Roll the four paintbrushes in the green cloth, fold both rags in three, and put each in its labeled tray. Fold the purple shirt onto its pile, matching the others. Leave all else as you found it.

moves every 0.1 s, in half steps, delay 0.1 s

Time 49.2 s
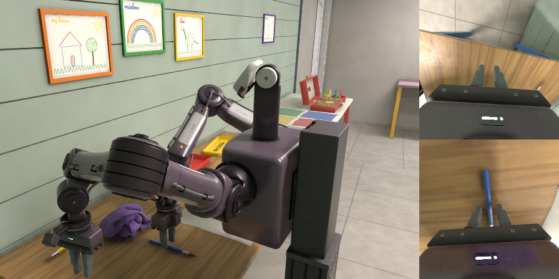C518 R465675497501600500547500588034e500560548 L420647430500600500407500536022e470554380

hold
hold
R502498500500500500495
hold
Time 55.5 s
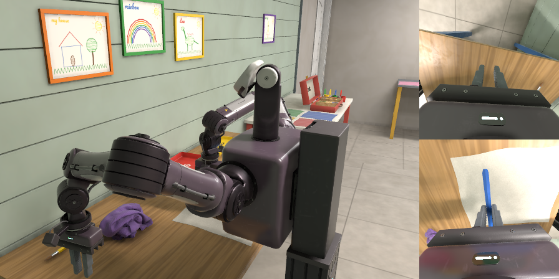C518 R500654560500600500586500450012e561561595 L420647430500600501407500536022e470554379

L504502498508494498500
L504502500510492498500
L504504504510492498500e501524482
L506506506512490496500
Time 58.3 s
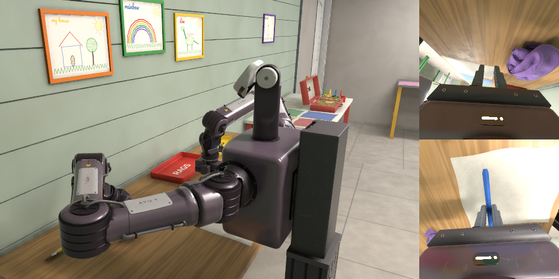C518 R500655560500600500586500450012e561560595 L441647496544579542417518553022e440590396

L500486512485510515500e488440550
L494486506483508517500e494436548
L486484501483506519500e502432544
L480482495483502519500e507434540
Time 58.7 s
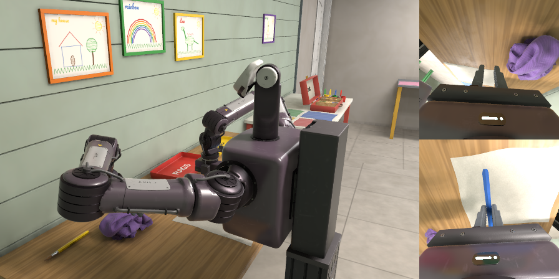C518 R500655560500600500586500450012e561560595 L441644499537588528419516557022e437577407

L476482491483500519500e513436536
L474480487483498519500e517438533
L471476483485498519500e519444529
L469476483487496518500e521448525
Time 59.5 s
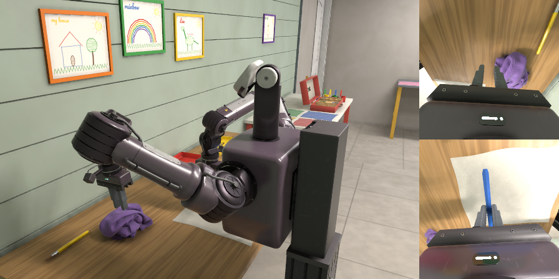C518 R500655560500600500586500450012e561560595 L428635493512599507415506552022e445552418

L479480485492496512500e519472515
L482482487494496510500e516478511
L488486488496496508500e512484510
L492490492
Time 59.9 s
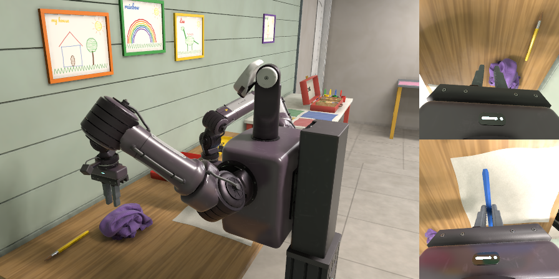C518 R500655560500600500586500450012e561560595 L423631490502600501412501548022e450545420

L496492494498500502500
hold
hold
hold
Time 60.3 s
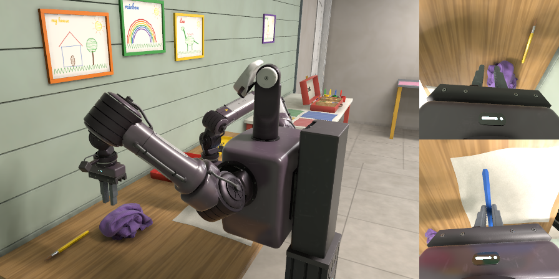C518 R500655560500600500586500450012e561560595 L422629489500600500412500547022e451544420

hold
hold
L502500496
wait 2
L498500500500498500512
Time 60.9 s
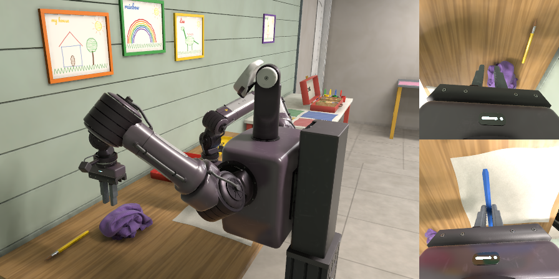C518 R500655560500600500586500450012e561560595 L422629489500600500412500548022e451544420

L482506505
L462514511
L443520518
L431524521
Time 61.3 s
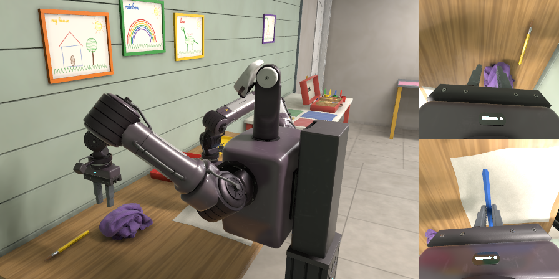C518 R500654560500600500586500450012e561560595 L416632491501600500412501547034e449545423

L427526521e474530551
L427526521
L427526523
L429528523e476548561
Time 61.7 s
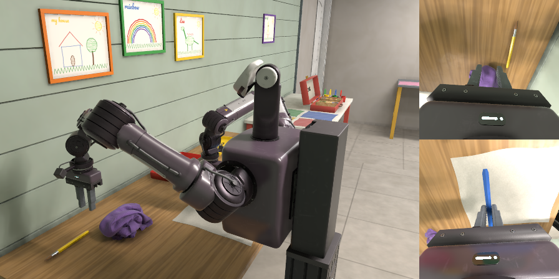C518 R500655560500600500586500450012e561560595 L399638496501600500412501547034e444551434

L435540520e476554559
L441550518502500502500e480556557
L455554516e484556547
L468556513e487554540
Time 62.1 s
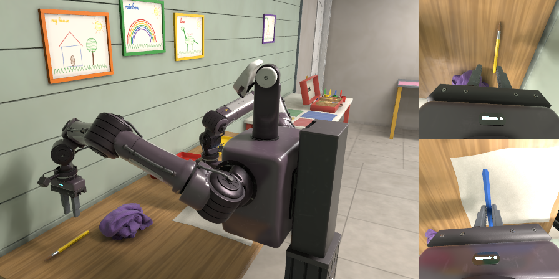C518 R500655560500600500586500450012e561560595 L385647500501600500412501547034e440561447

L478546509500500502500e491546534
L484534505e493540526
L492516502
L500504498
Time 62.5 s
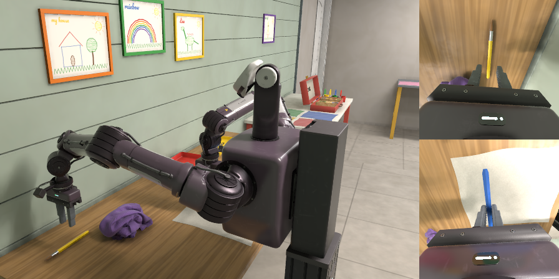C518 R500654560500600500586500450012e561560595 L380657502500600500412500547034e437570453

hold
hold
hold
hold
L502512498
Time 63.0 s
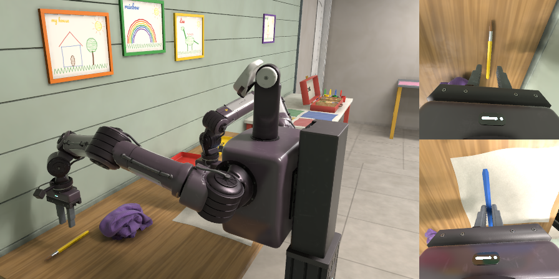C518 R500655560500600500586500450012e561560595 L380657502500600500412500547034e437571453

L502524498
L504536498500498500500
L504542498e492536508
L502544498e492540506
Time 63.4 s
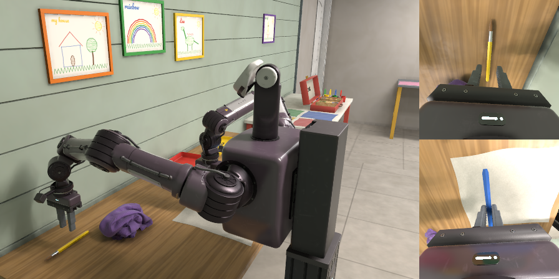C518 R500655560500600500586500450012e561560595 L380662502500600500411500546034e436574453

L502544498500498500500
L502540498
L504536498e496534508
L504528498e496530504
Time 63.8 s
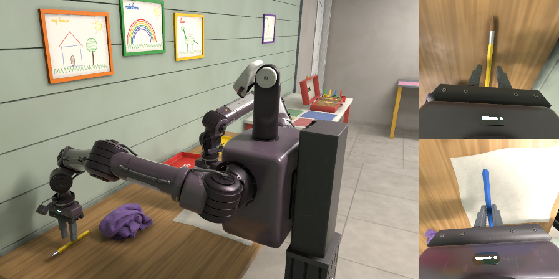C518 R500655560500600500586500450012e561560595 L380672502500600500411500545034e435580454

L502522496500498502500
hold
L504502498
L504498498
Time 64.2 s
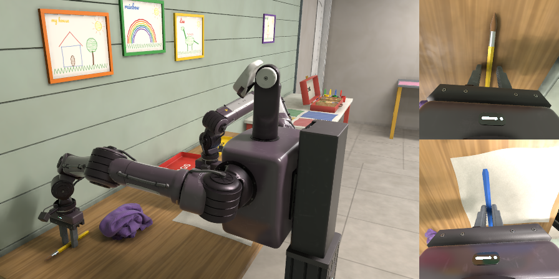C518 R500655560500600500586500450012e561560595 L380677502499600500411500545034e434584453

hold
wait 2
L502498498500500500495
hold
hold
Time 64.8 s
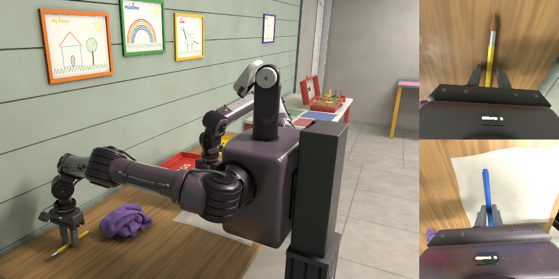C518 R500655560500600500586500450012e561560595 L380676502499600500411499545034e434584453

hold
L504498498500500500495
hold
L502498498502500500495
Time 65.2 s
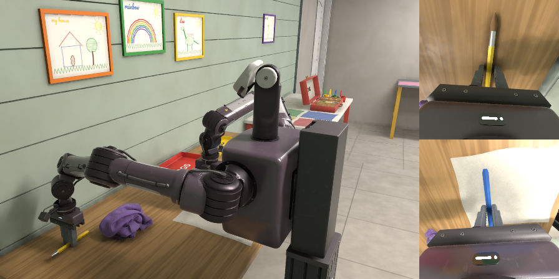C518 R500655560500600500586500450012e561560595 L380677502499600500411500545024e434584453

hold
L502500498500500500495
hold
L504498498500500500496
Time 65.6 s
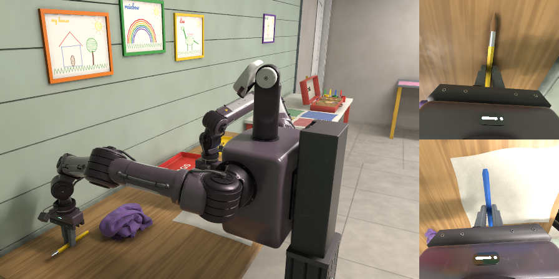C518 R500655560500600500586500450012e561560595 L380677502500600500411499545014e434584453

hold
L502498498500500500497
hold
L504498498500500500497
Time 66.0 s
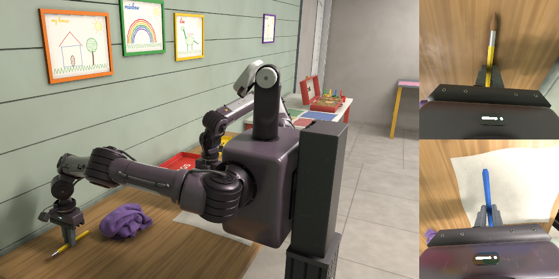C518 R500655560500600500586500450012e561560595 L380676502500600500411500545012e434584453

L502498496500500500497
L502498496500500500497
L504500498500500500497
L502498498500500500497
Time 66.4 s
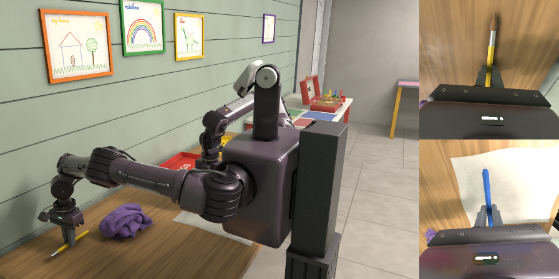C518 R500655560500600500586500450012e561560595 L380677502500600500411500545012e434584453

L502498498500500500497
L502498498500500500497
L504498498500500500497
L504498498500500500497
L502498498500500500497
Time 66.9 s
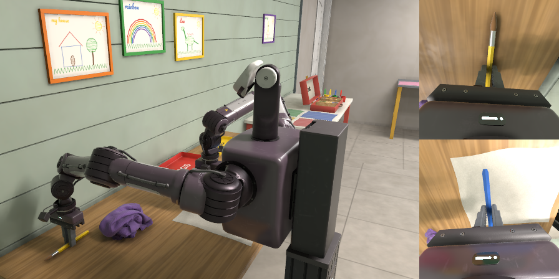C518 R500655560500600500586500450012e561560595 L380676502500600500411500545012e434584454

L502498498500500500497
L504498496500500502497
L504498496500500502497
L502498498502500500497
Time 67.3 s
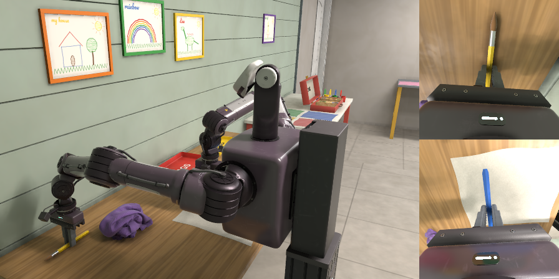C518 R500655560500600500586500450012e561560595 L380676502499600500411500545012e434584453

L502498500502500500497
L504496498500500500497
L504476498500500500497
L504452498500500500505
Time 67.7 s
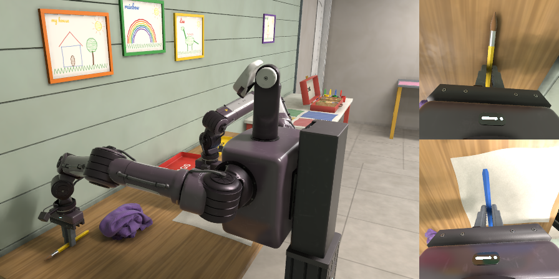C518 R500655560500600500586500450012e561560595 L380676502500600500411500545012e434584453

L504428498
L506416496
L514412491
L524416487500502498500
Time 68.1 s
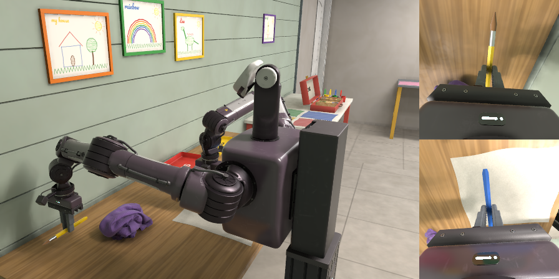C518 R500655560500600500586500450012e561560595 L381660502499600500411499545012e435577451

L537422481e511446470
L551430476500502500500e514438457
L565442478498502500500e516446453
L577458483e516456457
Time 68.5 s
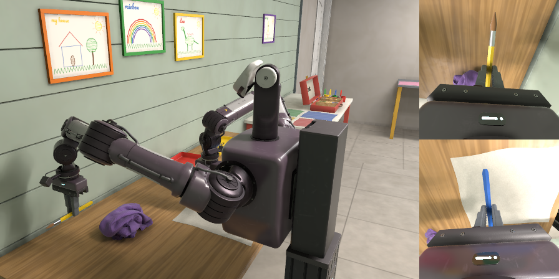C518 R500655560500600500586500450012e561560595 L390643498499600501411499546012e438564442

L584478493500502498500e513470462
L588494501e509484466
L590498503500502500500e511480476
L590498503e511480480
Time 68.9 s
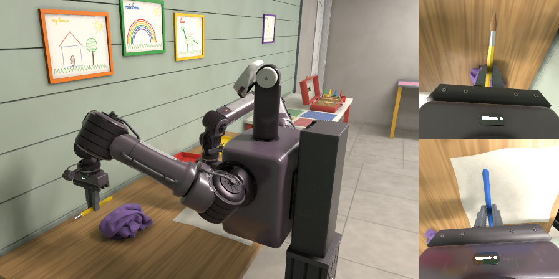C518 R500655560500600500586500450012e561560595 L408639498500600500412499547012e441556432

L592500503500502498500e507490484
L592500503500502498500
L590500503
L590500503500502500500
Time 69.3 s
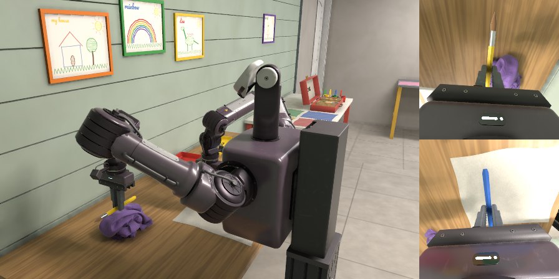C518 R500655560500600500586500450012e561560595 L428639499499600500413499548012e443553427

L590502505
L588506509500502498500
L579514513e501496526
L567518518
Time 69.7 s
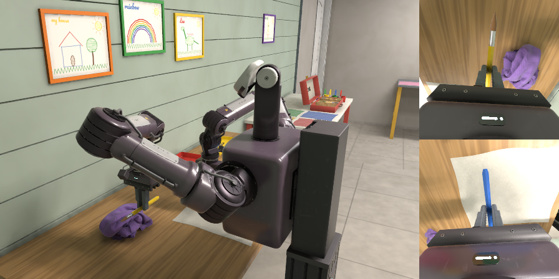C518 R500654560500600500586500450012e561560595 L447641501499600500413499550012e443553427

L553518516
L540514513
L522508507
hold
